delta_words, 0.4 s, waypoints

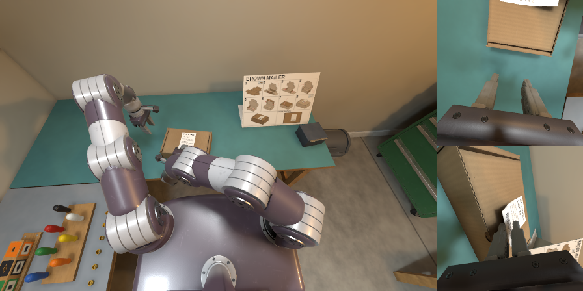R -172 769 431, 9 51 86, 8 -86 50, 12. L -351 708 517, 8 100 2, -14 3 -99, 44. Base. Head -2 60. Camera 1625, 0 86 50, 100 0 0

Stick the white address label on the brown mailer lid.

R right 2 L right 0 tipaway 0 B500500500 E500499
